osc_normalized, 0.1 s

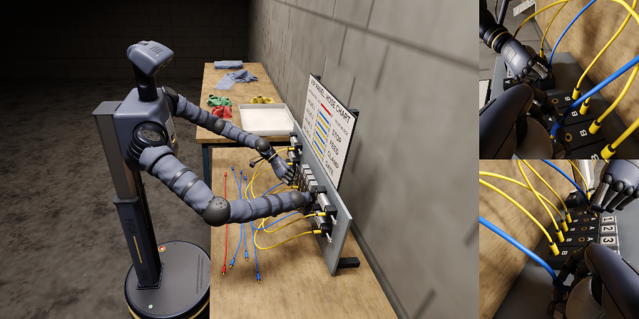R 691 -206 149, 59 0 -81, 1 100 1, 3, tips 18 34 106, 19 58 108, 6 45 63, -11 43 55, -22 42 51. L 661 -28 182, 75 0 -66, 0 100 0, 3, tips 19 -34 106, 18 -58 107, 6 -46 63, -10 -43 56, -22 -42 51. Base. Camera 320 -1067 989, 7 84 -54, 100 -7 1

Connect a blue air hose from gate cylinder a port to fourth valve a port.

[0.019, -0.005, 0.001, -0.004, -0.040, 0.001, 1.00, 0.000, 0.000, 0.006, 0.000, 0.000, 0.000, 0.000, 0.000, 0.000, 0.000, 0.000, 0.000, 0.000, 0.000, 0.000, 0.000, 0.000, 0.000, 0.000, 0.000, 0.000, 0.99, 0.000, 0.000, 0.000, 0.000, 0.000, 0.000, 0.000, 0.000, 0.000, 0.000, 0.000, 0.000, 0.000, 0.000, 0.000, 0.000, 0.000, 0.000]
